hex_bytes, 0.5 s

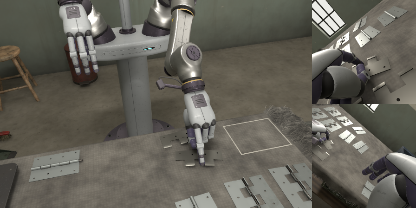R -211 322 696, 0 100 0, 28 0 -96, 106, tips 16 -12 136, 28 115 137, 6 116 138, -18 116 134. L 86 534 546, 3 99 -13, -22 14 97, 0, tips 36 -86 104, 29 -124 132, 5 -28 83, -11 -25 77. Camera 533, -3 58 82, 100 6 0

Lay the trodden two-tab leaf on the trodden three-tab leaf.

80080080080080080000080080080080080080080080080080080080066E82880380C7FE804FFF8008008007FE7F880C800800800800800800
